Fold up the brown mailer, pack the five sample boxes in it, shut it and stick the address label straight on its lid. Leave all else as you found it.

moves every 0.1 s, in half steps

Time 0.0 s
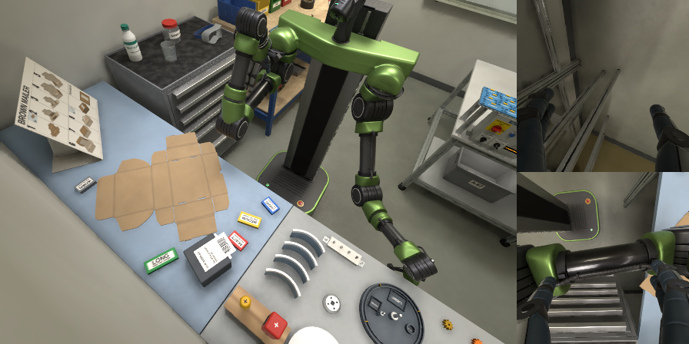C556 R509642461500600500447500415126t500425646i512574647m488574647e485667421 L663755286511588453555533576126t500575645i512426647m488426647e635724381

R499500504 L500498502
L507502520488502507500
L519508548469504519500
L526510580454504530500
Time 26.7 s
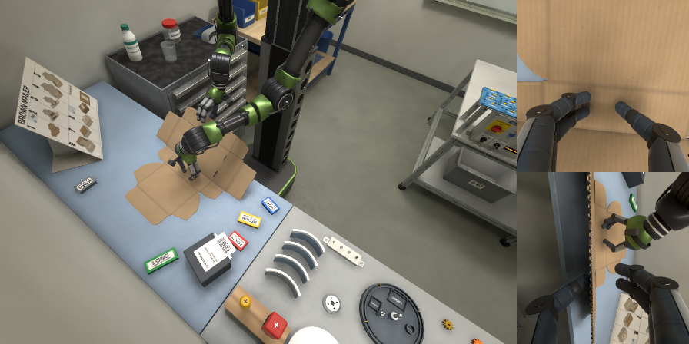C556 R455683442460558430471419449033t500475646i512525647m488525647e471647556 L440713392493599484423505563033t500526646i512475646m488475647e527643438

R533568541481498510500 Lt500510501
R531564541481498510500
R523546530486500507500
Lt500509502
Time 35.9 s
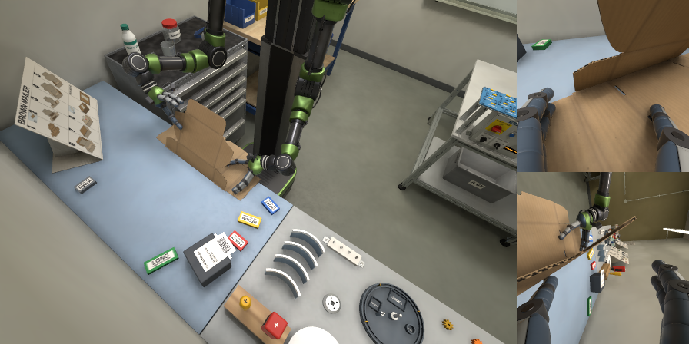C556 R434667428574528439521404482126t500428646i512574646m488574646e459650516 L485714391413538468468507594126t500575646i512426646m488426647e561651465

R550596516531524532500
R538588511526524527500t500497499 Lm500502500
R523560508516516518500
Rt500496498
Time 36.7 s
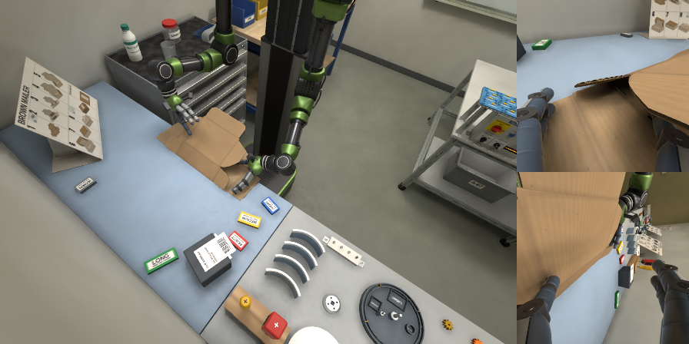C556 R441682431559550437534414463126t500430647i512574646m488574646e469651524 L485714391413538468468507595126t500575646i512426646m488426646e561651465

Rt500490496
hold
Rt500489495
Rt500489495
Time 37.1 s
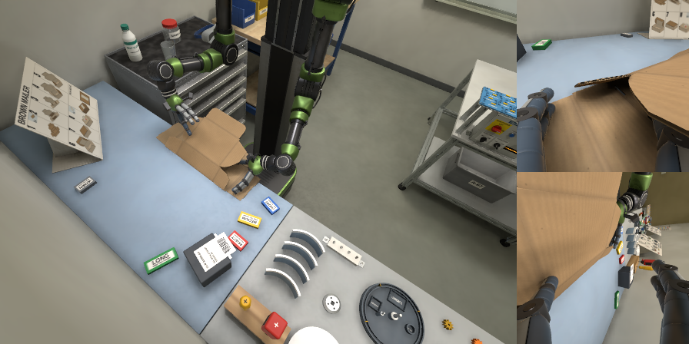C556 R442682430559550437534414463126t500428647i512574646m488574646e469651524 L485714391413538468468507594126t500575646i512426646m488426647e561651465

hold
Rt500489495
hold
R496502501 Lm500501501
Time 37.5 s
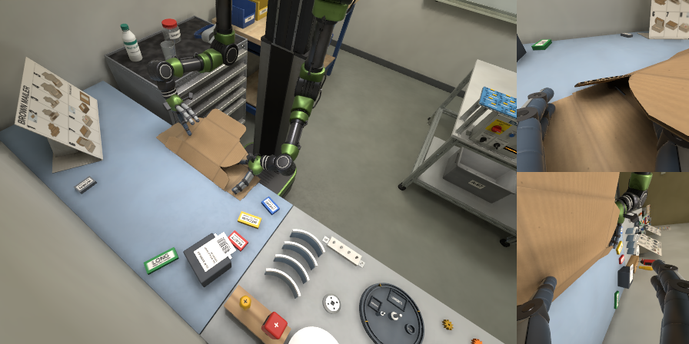C556 R442682430559550436534413463126t500425646i512574646m488574646e469651524 L485714391413538468468507594126t500575646i512426646m488426647e561651465

Rt500490495
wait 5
Rt500492496
hold
hold
hold
hold
Rt500493496 Lm500501500
hold
hold
Rt500493497
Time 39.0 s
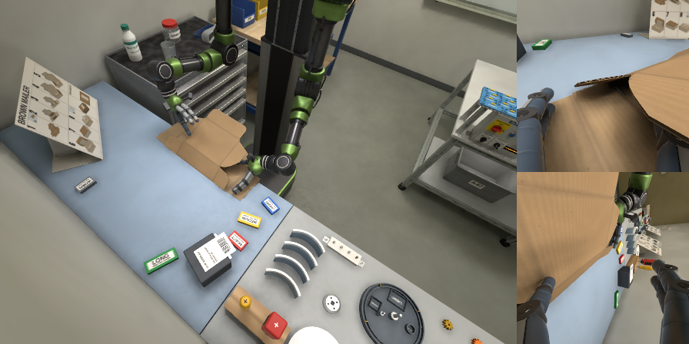C556 R441682430559550436534413463126t500424645i512574646m488574646e469651524 L485714391413538468468507594126t500575646i512426646m488426647e561651465

hold
R494494499499498496500
R481458495487488485500 Lt500499500
R461418490476478473500
R442394484466474463500
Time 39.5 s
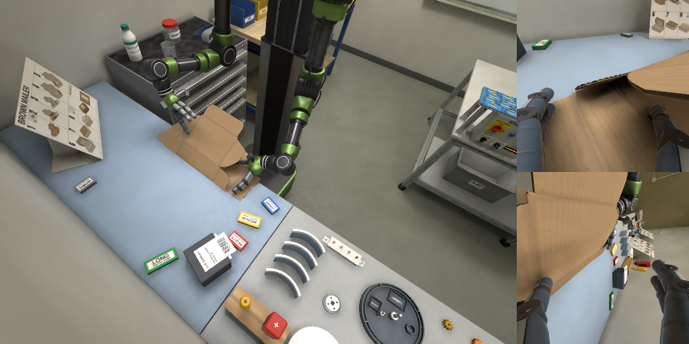C556 R439677430565542437530409470126t500420643i512574646m488574646e466651521 L485714391413538468468507594126t500575645i512426646m488426647e561651465

R429392472464476460500t500499500
R419414451470482464500t500502501
R414440431478488474500t500505502
R412472413487494485500t500506502
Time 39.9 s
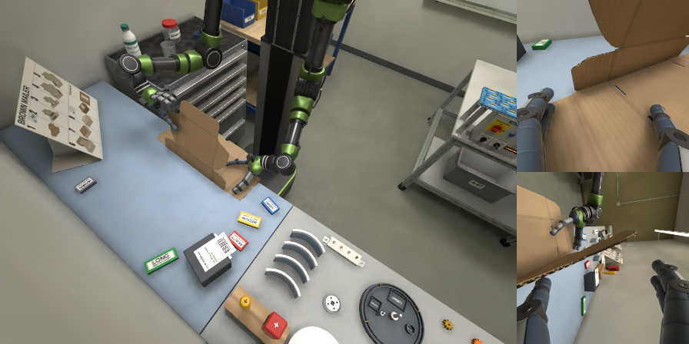C556 R427661423579516440513401490126t500420643i512574646m488574646e450648509 L485714391413538468468507594126t500575645i512426646m488426647e561651465

R409496410
R401512443500504498500t500503501 Lt500499501
R394518486501508502500t500501501
R388514536 L501512504t500498501
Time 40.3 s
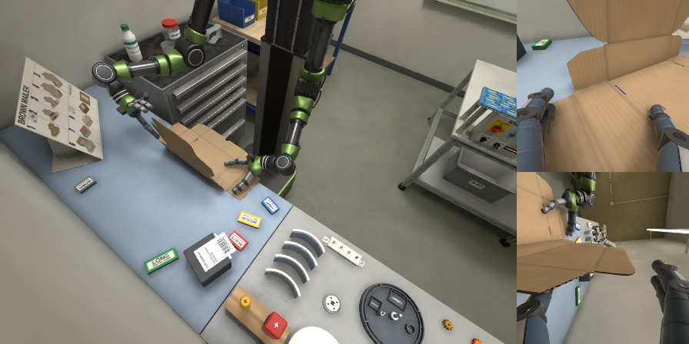C556 R410662412579512440509401492126t500425645i512574646m488574646e435640498 L485714391413538468468507594126t500576645i512426646m488426647e561651465

R398506562501506502500 Lt500498501m500501500
R429500553
hold
hold
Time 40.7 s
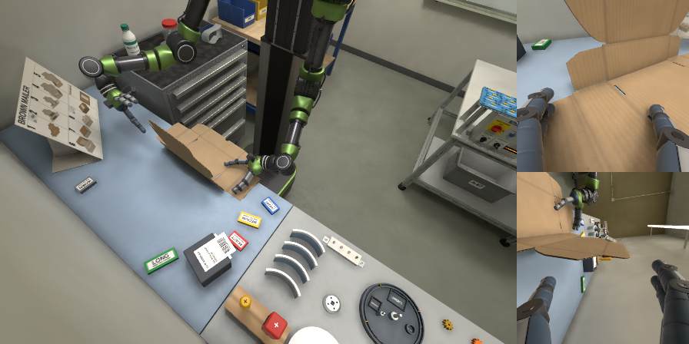C556 R396662420577513438510401492126t500425646i512574646m488574646e428637499 L485714391413538468468507595126t500575646i512426646m488426646e561651465

hold
R502500500
Lm500501501
Rt500505500i500494500m500494500 L501504504t500494500i500506500m500507500
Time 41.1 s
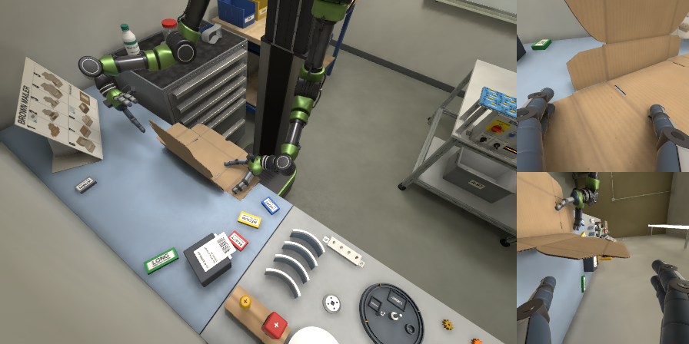C556 R396662420577513438510401491126t500425646i512574646m488574646e428637499 L485714391413538468468507595126t500575646i512426646m488426646e561651465

Rt500512500i500487500m500487500 L501470504t500488500i500513500m500513500
Ri500488500m500488500 L498440501491504494500t500488500
Rt500511500i500488500m500488500 L491440496477522492500t500489500i500510500m500506500
Rt500511500i500488500m500488500 L483464492464542487500t500487502i500509502m500510502
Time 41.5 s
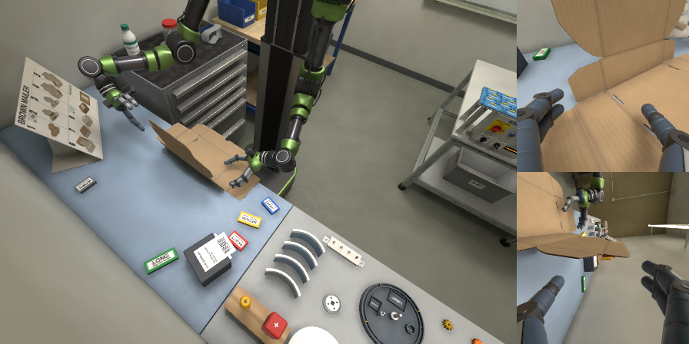C556 R396662420577513438510401491104t500438646i512559647m488559647e428637499 L484706391413539471474515596105t500562646i512440647m488438646e562651468

Rt500511500i500488500m500488500 L479486493457556483500t500497500i500503500m500503500
Rt500510500i500488500m500488500 L479490493453562480500t500492501i500507501m500508501
Rt500510500i500488500m500488500 L482486500452562476500t500484500i500513500m500513500
Rt500511500i500488500m500488500 L484482504453562474500t500502499i500498499m500498499
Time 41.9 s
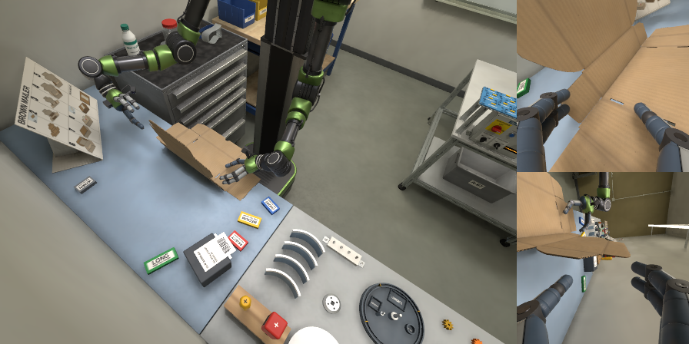C556 R396663420577513438510401491077t500451646i512545647m488545647e428637499 L480704390411544491511541590082t500549647i512450648m488449648e559651459

Rt500511500i500488500m500488500 L485482509451560474500t500507499m500495499
Rt500511500i500488500m500488500 L485482511451560472500
Rt500511500i500488500m500488500 L485484513452558470500
Rt500512500i500488500m500488500 L481484512452558468500
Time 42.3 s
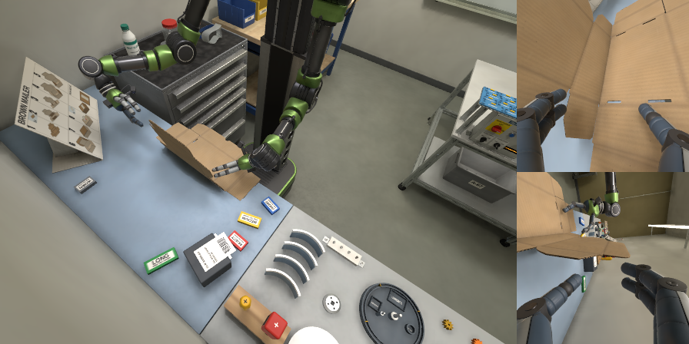C556 R396662420577513438510401491050t500464646i512531647m488531647e428637499 L478702393419558506547559565100t500559646i512442647m488442647e556651454

Rt500512500i500488500m500488500 L479488509454558468500
Rt500513500i500488500m500488500 L475492508455558466500
Rt500513499i500488500m500488500 L473498508455558466500
Rt500513500i500495500m500495500 L469500507453556464500
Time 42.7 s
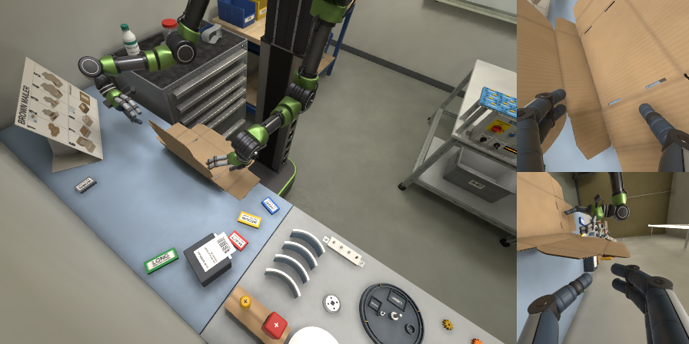C556 R396662420577513438510401491022t500479646i512518647m488518647e428637499 L474702394435575513575560528100t500560646i512442646m488442647e551650450

Rt500506500i500494500m500494500 L469506507456556462500
Rt500505500i500496500m500496500 L468508506456556460500
Rt500503498i500496499m500496499 L469512507458558461500
R499508498501500502500t500508497i500493498m500493498 L471514507459558459500
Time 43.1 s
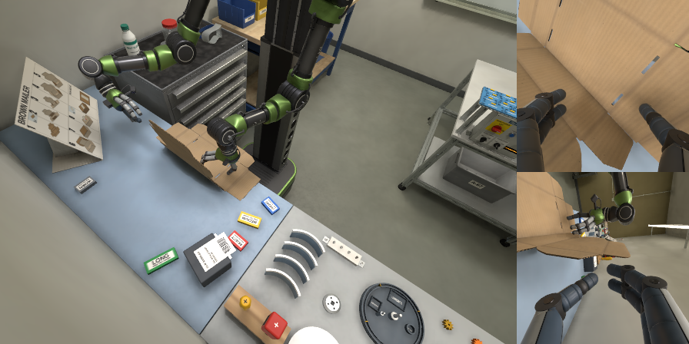C556 R396662420577513438510401491012t500485646i512514647m488514647e428637499 L469703395455589511588546492100t500560646i512442646m488442647e544649447

R487544486510500509500t500501500i500499500m500499500 L473514510461558459500
R477582478519500517500 L478514515461558457500
R475614475523500524500 L487510521463558458500
R483628484524500529500 L492512523467554459500
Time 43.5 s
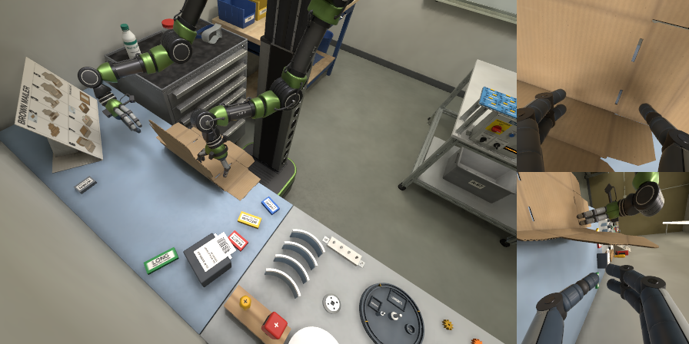C556 R393674417576523440517403484009t500486645i512512647m488512647e425634496 L466706397480598501587518453100t500560646i512442646m488442647e537648448

R500632500523498530500 L500528518478538472500
R515632516523498532500 L502548511
R523630524521498532500 L505552505
R532624520518498529500 L504544501
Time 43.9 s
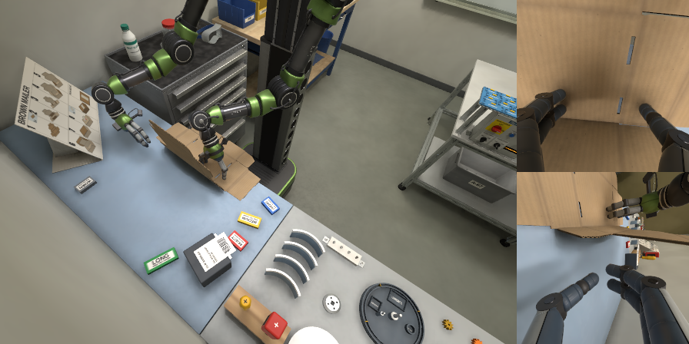C556 R393697418571544445533410472009t500486646i512513647m488513647e427634494 L466712399493600494579502438100t500560646i512442646m488442647e534647449

R548592495511500521500 L504526501
R559558477507500514500
R546526497509500513500 Lt500499500i500499501
R525508533513502515500
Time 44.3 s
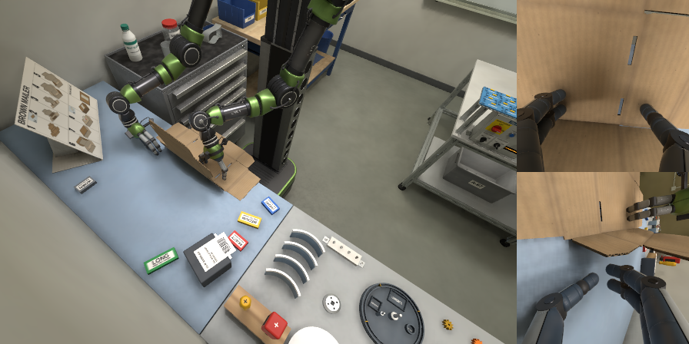C556 R401710418566555449543417466009t500486646i512513647m488513647e433637494 L465713399493599493579502438101t500560645i512442646m488442647e534647449

R518500562516506520500
R526498572518508521500 Li500499501
R543498566518510521500 Lt500499501
R553498554515510516500
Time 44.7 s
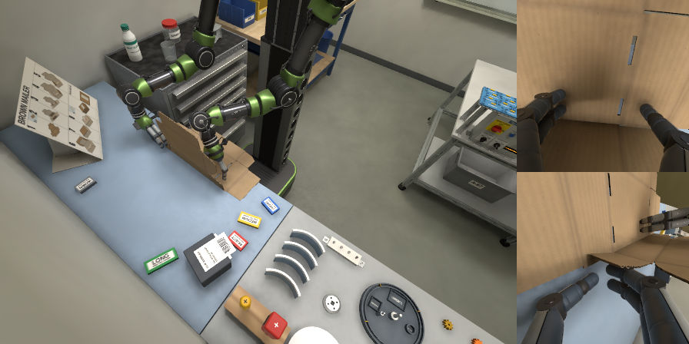C556 R406710430556567452551426456009t500486646i512513647m488513647e445645504 L465713399492599493579502438101t500560645i512442646m488442647e534647449

R543500535510508511500 Lt500498501i500498501
hold
Ri500501500
Li500498501
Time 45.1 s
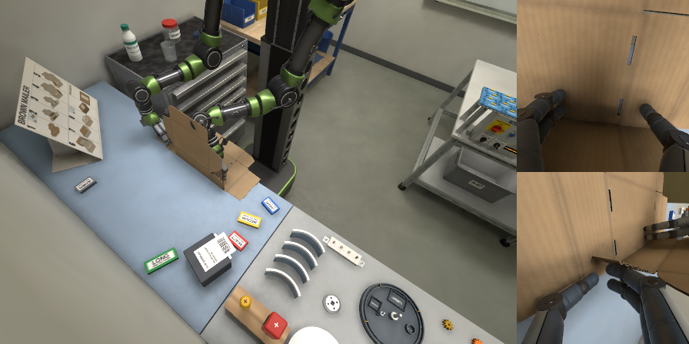C556 R410710433552571452552429452009t500486646i512513647m488513647e452648509 L466713399493599493579502438101t500560645i512442646m488442647e534647449

hold
Lt500498501
R518498502500502500500 Li500498501
R544498507500506500500 L502520499
R566500506500514500500
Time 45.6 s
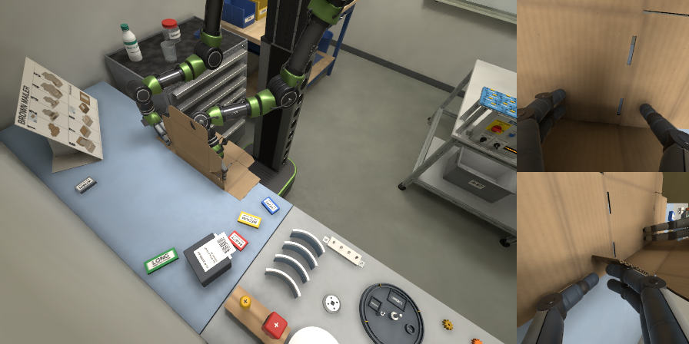C556 R412710433552571452551429452009t500486646i512512646m488513647e454649510 L465713399493600494579502438101t500560645i512442647m488442647e534647449

R579500497500520500500
R579500482500524500500
R573500464500528500500 L502520499
R558500448500532500500i500502500 Lt500498501
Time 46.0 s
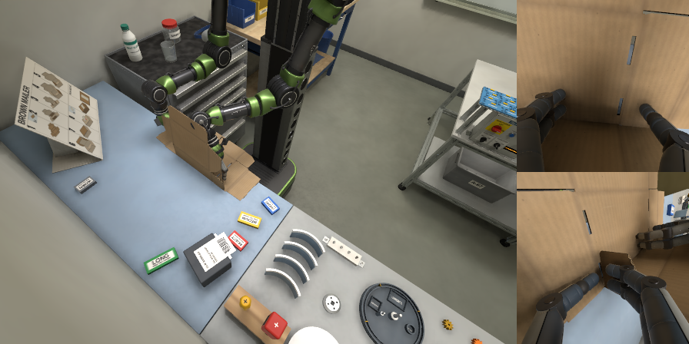C556 R425710431545571446545429445009t500486646i512513646m488512647e463651517 L466713399493600493579502438101t500560645i512442647m488442647e533647449

R543500434498536500500i500501500 Li500498501
R527500441498530500500
R514500460i500499500
R504500483500508500500m500503501
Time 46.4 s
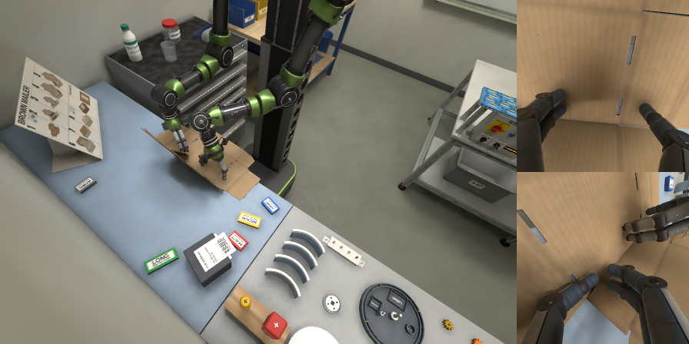C556 R430710422535571438535429439009t500486646i512514646m488511646e464651517 L466713399493600494579502438100t500559646i512441647m488442647e533647449

Li500498500
hold
Rm500503501
hold
hold
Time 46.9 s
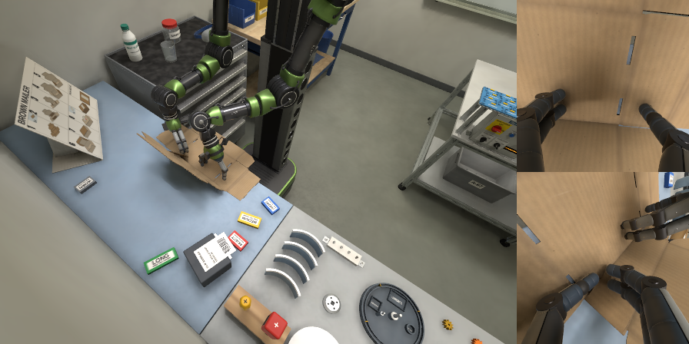C556 R430710422534571438534429438010t500486646i512513646m488513647e464651516 L466713399493600493579502438101t500559646i512441647m488442647e533647449

hold
hold
Li500498500
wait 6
Lt500499500
hold
hold
Rm500501500 Lt500499501
hold
R494502515500490498500
R486502542500476498500
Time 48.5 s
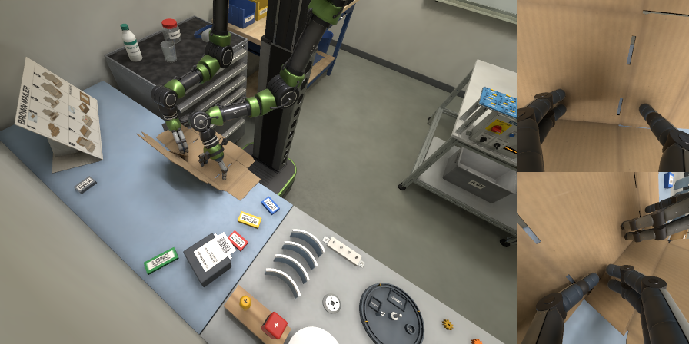C556 R430710422535571438535429439010t500486646i512513646m488514647e464651516 L466713399493600493579502438101t500559646i512441646m488442647e533647449

R466502562500468500500
R449500564500464500500
R430500549500466500500
R419500529502468500500m500499500
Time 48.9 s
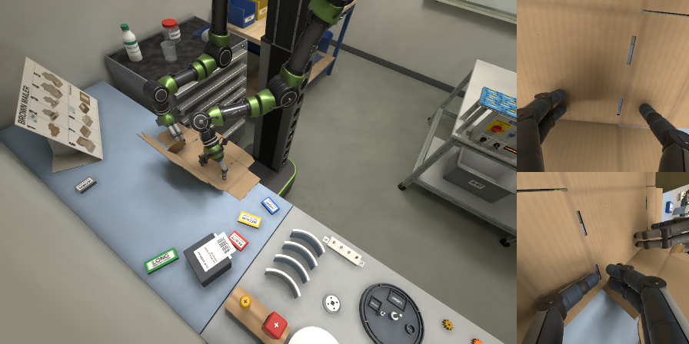C556 R423710432547570446546429447010t500486646i512513646m488514647e462651516 L466713399493600493579502438101t500560646i512441646m488442647e533647449

R430500516502476500500
R457500506
R483500502
hold
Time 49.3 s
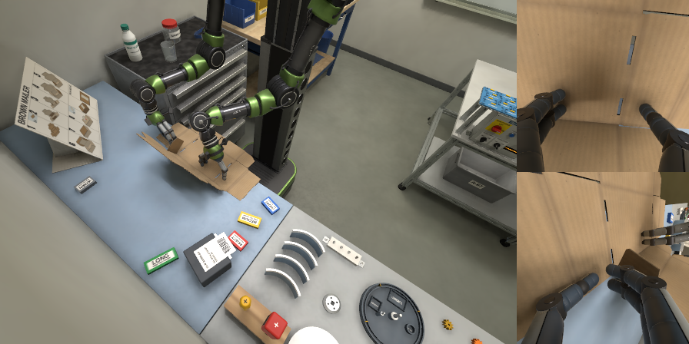C556 R414710435552570452551429451010t500486646i512513646m488513647e456649512 L466713399493600493579501438101t500560646i512442646m488442647e533647449

R500500498 Li500498501
hold
R509496504498504500500t500495500i500505500m500505500
R537478534495518497500t500491500i500510500m500509500
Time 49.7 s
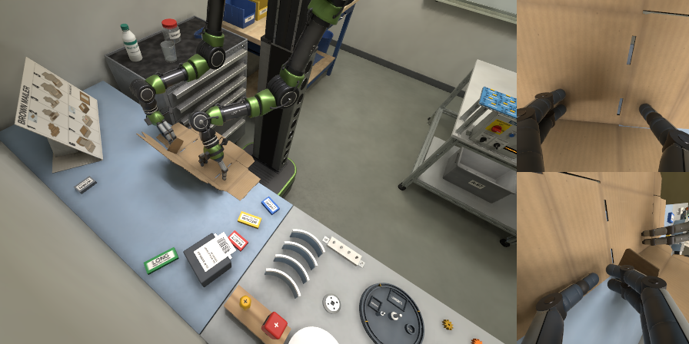C556 R414710435552570451551429451011t500485646i512513646m488514647e456649512 L466713399493600493579502438101t500560646i512442647m488442647e533647449

R573462565491536494500i500509500
R602460587487548493500
R622468592485554492500
R633482586483554492500t500499500
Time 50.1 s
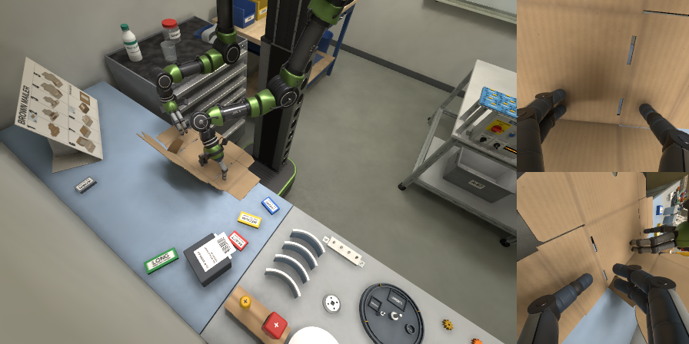C556 R428704446540566436536425445027t500477646i512522646m488522647e475651530 L466713399493600494579502438101t500560646i512442647m488442647e533647449

R639494579483556492500
R643506570483560492500 Li500498500
R638514561483562494500
R609520541484554496500 Lt500499500
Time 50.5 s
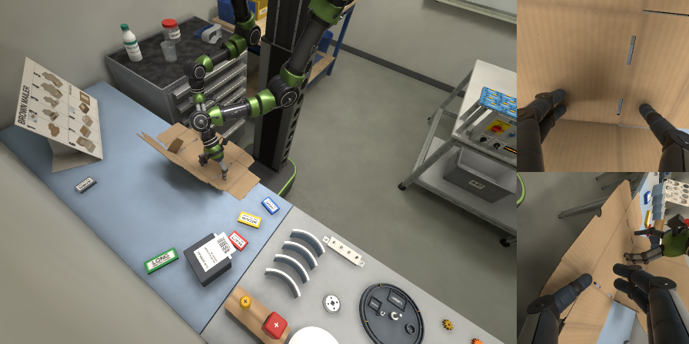C556 R451704458518558421514419444028t500477646i512522646m488522647e497642558 L466713399493600493579502438101t500559646i512441647m488442647e533647449

R579522523486544497500
R557524510488536497500
R550524504488534497500
R546528499488534499500
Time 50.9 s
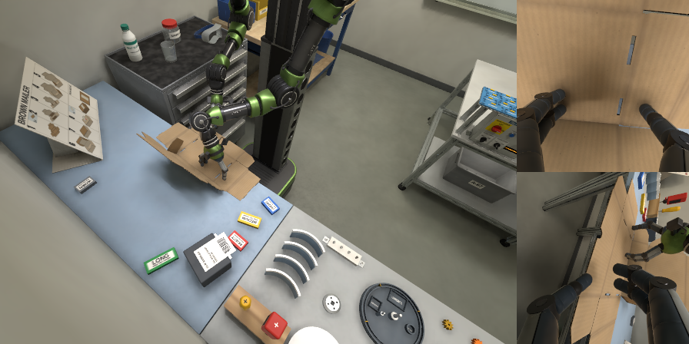C556 R463708461498552415500415448028t500477646i512522646m488522647e485635578 L466713399492599493579502438101t500560645i512441646m488442647e533647449

R541542485488538499500
R536556470488540499500
R533562459486542499500 Lt500499501
R513546454490532500500
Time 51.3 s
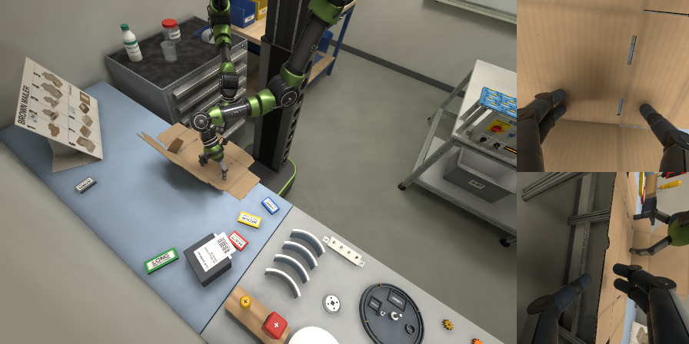C556 R468716458479546414490411455028t500477646i512522646m488522647e458638573 L465713399492599493579502438101t500560645i512442646m488442647e533647449

R492524451
R471508450
R464498452500502500500
R475478467
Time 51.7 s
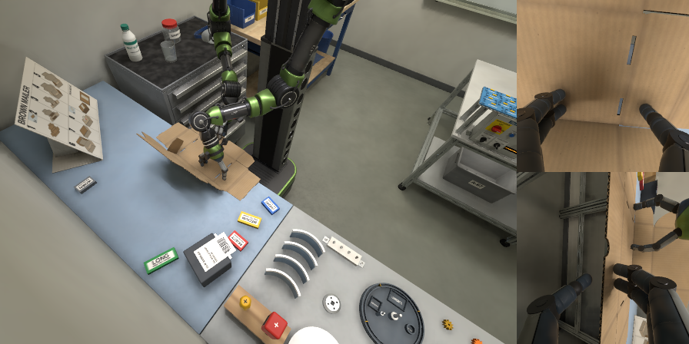C556 R466719450472544414486410459028t500477646i512522646m488522647e462642566 L465713399493599493579502438101t500560645i512441646m488442647e533647449

R489454485502500499500
R499438496507500498500
R497430495511500497500
R490430483513500497500
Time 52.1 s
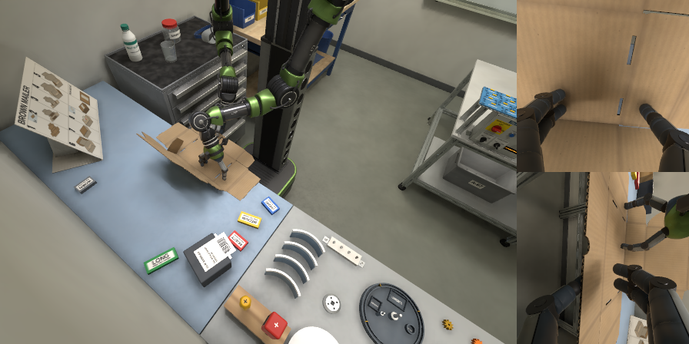C556 R464710448473547416485412456031t500473646i512522646m488522647e465642568 L465713399493600493579502438101t500560645i512441646m488442647e533647449

R482432473514498495500t500504499
R473440460514494495500t500507498
R467450451516486496500t500510498
R461464441515480498500t500511497 Lt500498501i500499501
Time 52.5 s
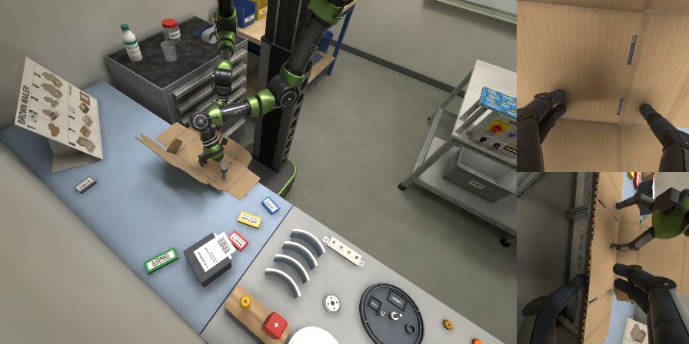C556 R460701444477554419484416448035t500469647i512522646m488522647e471643564 L465713399492599493579502439101t500560645i512441646m488442647e533647448

R458474436515474498500t500513497
R456490436517466498500t500514497
R460504437521456497500
R463516440525448500500t500510497 Li500502501
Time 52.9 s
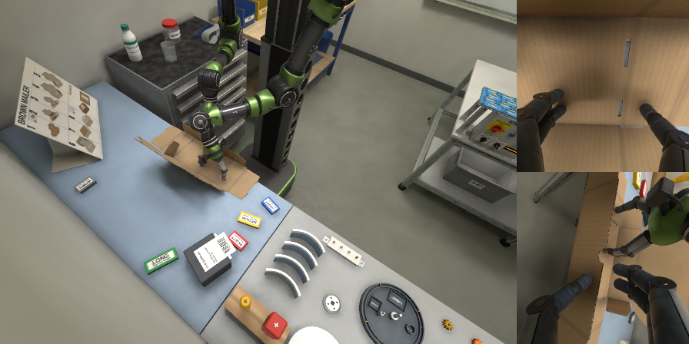C556 R454699434493563423493422437028t500477645i512522646m488522647e476648550 L465713398492599493579501439103t500560646i512439646m488442647e533647448

R466526444527446500500t500508498
R477524461520460503500 Li500503501
R487516478t500502500 Li500504501
R496508491504492501500t500499501
